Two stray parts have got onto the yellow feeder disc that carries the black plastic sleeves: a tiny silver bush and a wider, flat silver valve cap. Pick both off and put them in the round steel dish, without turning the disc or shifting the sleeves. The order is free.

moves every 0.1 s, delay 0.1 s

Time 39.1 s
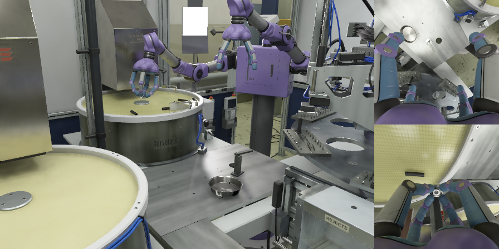C518 R444593652482593469490467406025t500478676i524499677m501522676r477499676 L554551635500600500435500576195t500610679i610500679m500390679r390500679

R535506457492507499500
R536510459492506498500
R536512460492506497500
R535515462493506497500
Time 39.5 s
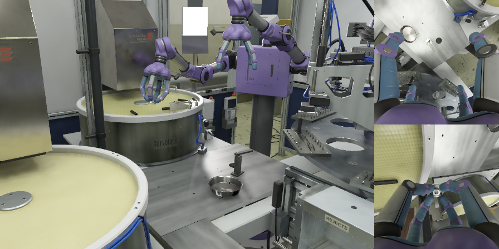C518 R459597634481590461480457412025t500478676i524499677m501522676r477499676 L554551635500600500435500576195t500610679i610500679m500390679r390500679

R536519463493506496500
R536523465493506495500
R535526466494505495500
R535528468494505495500
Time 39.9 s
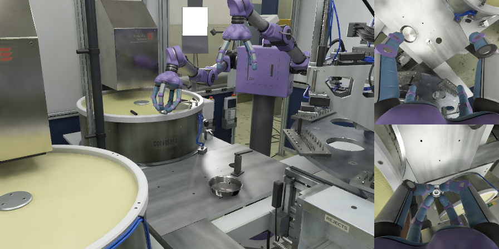C518 R474606619483587455469452418025t500478676i524499677m501522676r477499676 L554551635500600500435500576195t500610679i610500679m500390679r390500679

R535530470494505494500
R535532471493505493500
R534533472493504493500
R535533473492503492500
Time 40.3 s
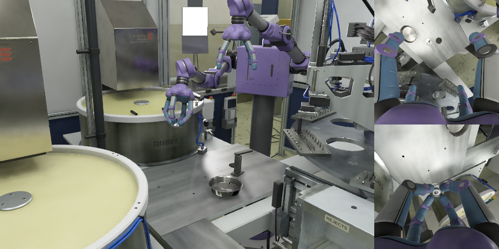C518 R489619606488585448459448425025t500478676i524499677m501522676r477499676 L554551635500600500435500576195t500610679i610500679m500390679r390500679

R536532473492503492500
R537531474492504491500
R538530474491504491500
R540530475491505492500
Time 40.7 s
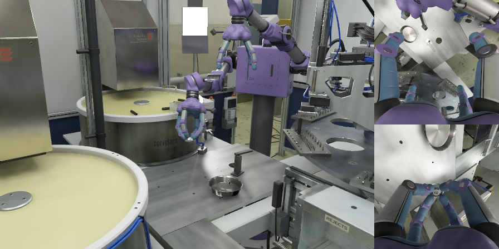C518 R505632594495579439448446434025t500478676i524499677m501522676r477499676 L554551635500600500435500576195t500610679i610500679m500390679r390500679

R540528475491505493500
R543526476490506493500
R543524477491506494500
R540523481492506496500
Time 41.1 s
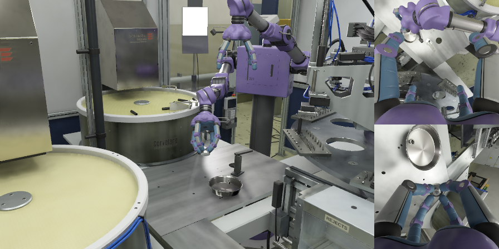C518 R523643584497572430437444446025t500478676i524499677m501522676r477499676 L554551635500600500435500576195t500610679i610500679m500390679r390500679

R533520485493505497500
R523521491495503498500
R514517494496501499500
R508514497
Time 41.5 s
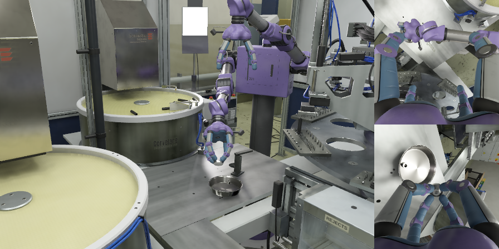C518 R533651579495566425433443453025t500478676i524499677m501522676r477499676 L554551635500600500435500576195t500610679i610500679m500390679r390500679

R503510499
R500505500
hold
hold
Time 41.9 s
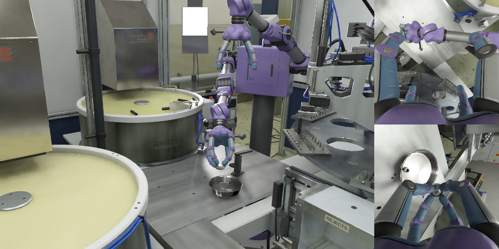C518 R534653579496566425433442453025t500478676i524499677m501522676r477499676 L554551635500600500435500576195t500610679i610500679m500390679r390500679

hold
R502512505502501499500
R504523509503501498500
R505526509503500498500
R504520507502500499500
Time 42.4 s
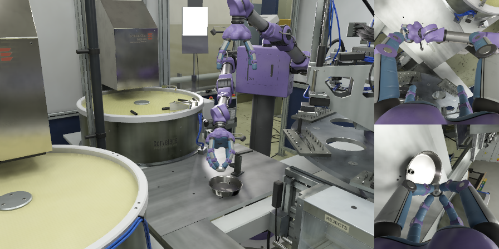C518 R535660581496568427431445452025t500478676i524499677m501522676r477499676 L554551635500600500435500576195t500610679i610500679m500390679r390500679

R503514505502500499500
R502510504
R500506502501500500500
R501505502
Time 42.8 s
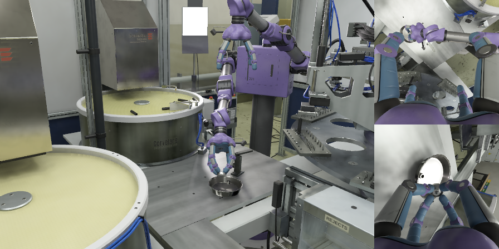C518 R536665583497570428431447451025t500478676i524499677m501522676r477499676 L554551635500600500435500576195t500610679i610500679m500390679r390500679

hold
hold
hold
Rt500506496i486501492m499488493r513501493
R500499501t500495500i499501498m499502499r499501498
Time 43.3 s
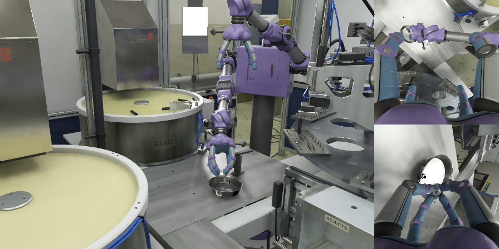C518 R537666584497570429431447451025t500478676i524499677m501522676r477499676 L554551635500600500435500576195t500610679i610500679m500390679r390500679

Rt500484502i515501501m499517502r484501502
R500499500t500479503i521502502m500523503r479501502
Rt500482502i520501503r480500503
R500498500t500491501
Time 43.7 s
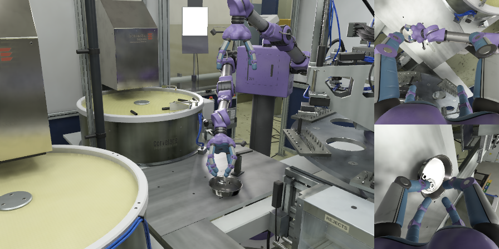C518 R537666584497570429431447451063t500459678i541500678m500541678r459500678 L554551635500600500435500576195t500610679i610500679m500390679r390500679

R500492499i504500501r496500501
R500484498t500497501
R497471497501502500500
R493465497501505500500
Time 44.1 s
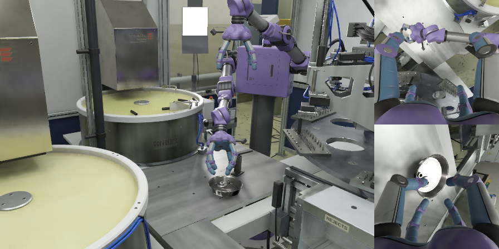C518 R536659583496570429431447451071t500455679i545500679m500545679r455500679 L554551635500600500435500576195t500610679i610500679m500390679r390500679

R484471492497509500500t500501500
R477486487493512500500t500501500
R474499486488512499500
R478500489486509498500
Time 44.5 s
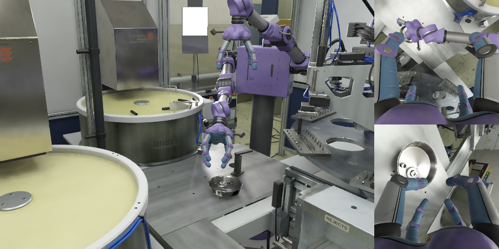C518 R527651578486564424424444467070t500456679i545500679m500545679r455500679 L554551635500600500435500576195t500610679i610500679m500390679r390500679

R494491496495503497500
R511475500506498497500
R517469505512497498500
R513472510514497499500
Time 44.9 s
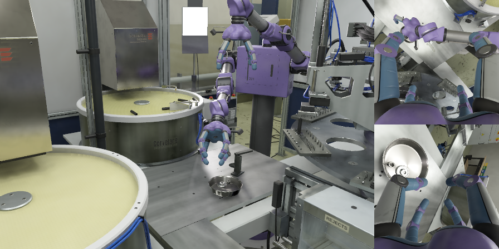C518 R529643578488566426422448466070t500456679i545500679m500545679r455500679 L554551635500600500435500576195t500610679i610500679m500390679r390500679

R508478512512498499500
R506482511509498499500
R505489508506498499500
R503492505504499500500
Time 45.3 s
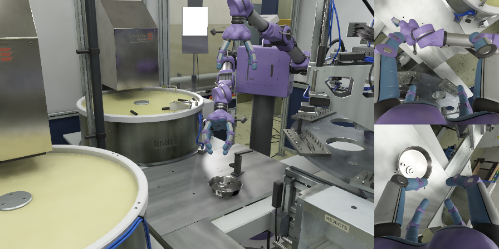C518 R532636582491575435422454458070t500456679i545500679m500545679r455500679 L554551635500600500435500576195t500610679i610500679m500390679r390500679

R502496503
hold
hold
hold
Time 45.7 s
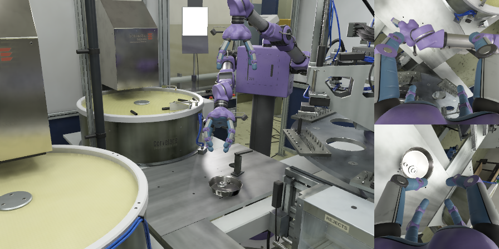C518 R532635583490577436422454457070t500456679i545500679m500545679r455500679 L554551635500600500435500576195t500610679i610500679m500390679r390500679

hold
hold
hold
hold
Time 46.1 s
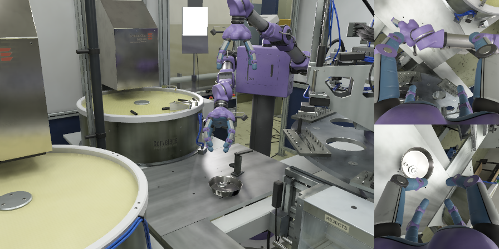C518 R532635583490577436422454457070t500456679i545500679m500545679r455500679 L554551635500600500435500576195t500610679i610500679m500390679r390500679

hold
hold
hold
hold
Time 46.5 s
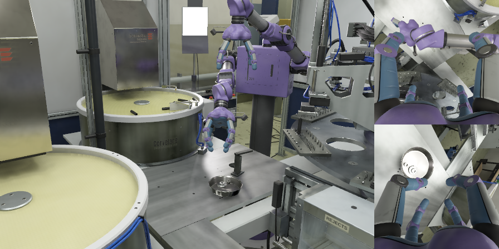C518 R532635583490577436422454457070t500456679i545500679m500545679r455500679 L554551635500600500435500576195t500610679i610500679m500390679r390500679

done
